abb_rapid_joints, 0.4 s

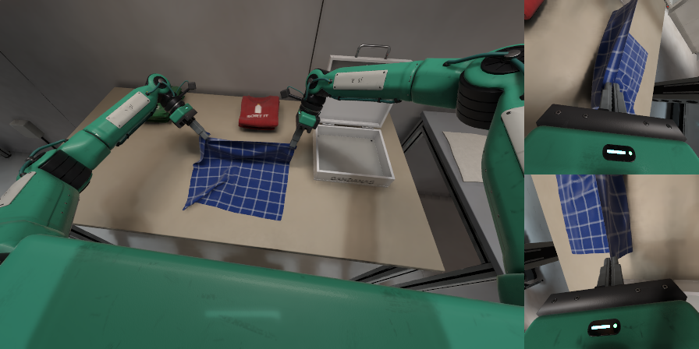R joints 97 13 -123 67 -43 68 -51, 642 -29 941, -32 26 -91, 94 1 -33, 2. L joints 54 43 -50 68 -72 94 -53, 639 293 938, -24 -69 -69, -88 -15 46, 2. Torso joints 692. Base. Head 8 55. Camera 128 12 1472, 56 8 -82, 14 -99 0
T_ROB_R: MoveAbsJ [96.7,12.6,-123.1,66.7,-43.3,68.0,-51.2], vmax, fine, tool0;
T_ROB_R: g_MoveTo 1.6;
T_ROB_L: MoveAbsJ [53.8,43.3,-50.2,67.6,-71.8,94.0,-53.3], vmax, fine, tool0;
T_ROB_L: g_MoveTo 2.3;
Set_torso [691.9];
Set_base [0.0,0.0,0.0];
Set_head [7.9,55.0];

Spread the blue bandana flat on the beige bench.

T_ROB_R: MoveAbsJ [88.9,5.7,-123.2,48.5,-44.6,71.3,-59.2], vmax, fine, tool0;
T_ROB_R: g_MoveTo 0.0;
T_ROB_L: MoveAbsJ [57.5,34.6,-53.3,49.3,-76.6,93.3,-59.5], vmax, fine, tool0;
T_ROB_L: g_MoveTo 5.0;
